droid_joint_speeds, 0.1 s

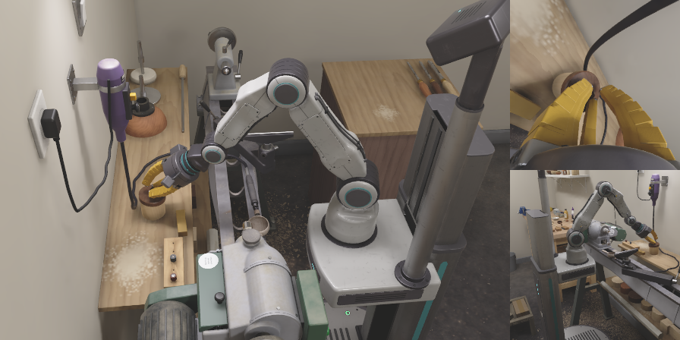R joints 13 29 119 -17 94, 593 -125 95, 73 -17 -66, 63 -21 75, 15. Torso joints 539. Camera 456 995 1123, -10 -75 -66, -99 11 2

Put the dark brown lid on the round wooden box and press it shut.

[0.00, 0.04, -0.09, 0.08, 0.02, 0.90, 0.000]
